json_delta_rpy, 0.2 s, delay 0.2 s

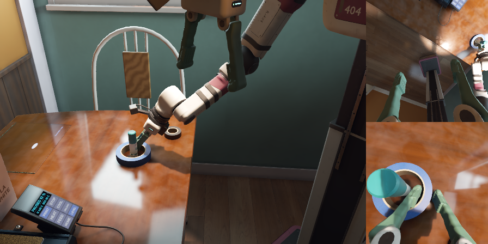R 400 -509 25, 37 -43 -83, -76 -64 0, 26. L 523 -68 447, 0 0 -100, 0 -100 0, 100. Camera 847 257 629, -55 -66 -51, -77 64 0

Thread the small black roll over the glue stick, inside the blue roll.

{"right": {"position": {"x": -11.2, "y": 9.1, "z": 22.3}, "rotation": {"roll": 0.0, "pitch": 0.0, "yaw": -0.5}, "grip": 0.55}}
